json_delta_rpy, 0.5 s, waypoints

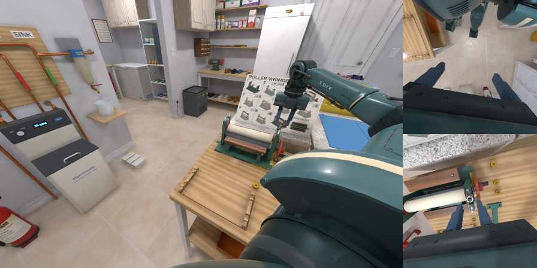R 281 -656 222, 0 0 -100, -93 -37 0, 31. L 260 124 418, 0 0 -100, 0 100 0, 110. Base. Head -39 34. Camera 98 -55 511, 64 -51 -57, -62 -78 0

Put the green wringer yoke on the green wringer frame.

{"right": {"position": {"x": 0.1, "y": 0.1, "z": -0.3}, "rotation": {"roll": 0.0, "pitch": 0.1, "yaw": 0.0}}, "left": {"position": {"x": 0.1, "y": 0.0, "z": 0.0}}, "base": {"forward": 34.7, "left": 24.5, "turn_left": 0.0}}
